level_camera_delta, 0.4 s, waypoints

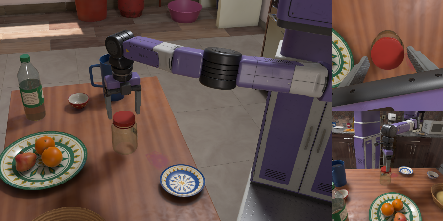R -122 805 1118, 0 100 0, 94 0 34, 87. Camera 964, 2 58 82, 100 -3 0

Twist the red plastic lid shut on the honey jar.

R500499500500500500468
